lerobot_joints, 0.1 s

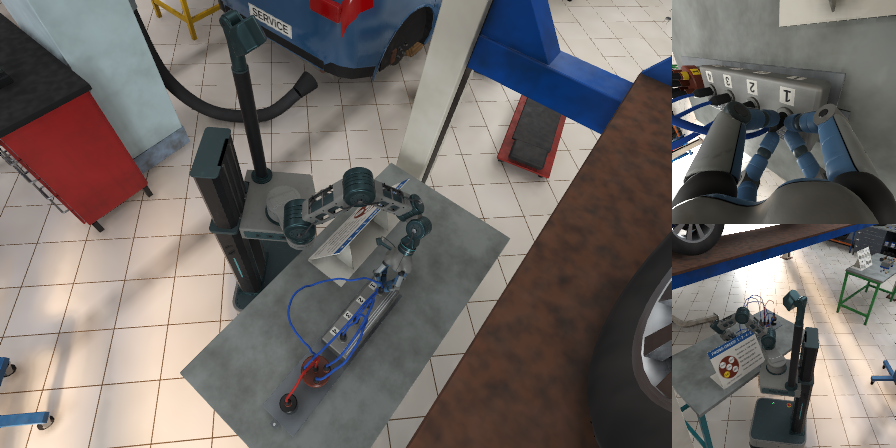R joints 60 -66 37 95 55 59 -51, 467 -282 92, -31 -46 -83, 91 10 -40, 16, tips 0 -21 155, 14 0 153, 0 14 153, -23 0 156. Torso joints 585. Base. Camera 264 -809 1363, 0 52 -86, 100 6 4
{"j1.pos": 59.7, "j2.pos": -65.5, "j3.pos": 37.2, "j4.pos": 95.1, "j5.pos": 54.6, "j6.pos": 58.8, "j7.pos": -51.0, "grip.pos": 10, "thumb_x.pos": 0.0, "thumb_y.pos": -21.2, "thumb_z.pos": 155.4, "index_x.pos": 13.8, "index_y.pos": 0.0, "index_z.pos": 152.7, "middle_x.pos": 0.0, "middle_y.pos": 13.8, "middle_z.pos": 152.7, "ring_x.pos": -22.7, "ring_y.pos": 0.0, "ring_z.pos": 155.8, "t1.pos": 585.2, "forward.pos": 0.0, "left.pos": 0.0, "turn_left.pos": 0.0}

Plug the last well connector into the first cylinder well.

{"j1.pos": 59.4, "j2.pos": -65.4, "j3.pos": 37.2, "j4.pos": 95.0, "j5.pos": 54.6, "j6.pos": 59.1, "j7.pos": -51.0, "grip.pos": 35, "thumb_x.pos": 0.0, "thumb_y.pos": -43.8, "thumb_z.pos": 156.4, "index_x.pos": 37.9, "index_y.pos": 0.0, "index_z.pos": 156.1, "middle_x.pos": 0.0, "middle_y.pos": 37.9, "middle_z.pos": 156.2, "ring_x.pos": -44.9, "ring_y.pos": 0.0, "ring_z.pos": 156.8, "t1.pos": 585.2, "forward.pos": 0.0, "left.pos": 0.0, "turn_left.pos": 0.0}
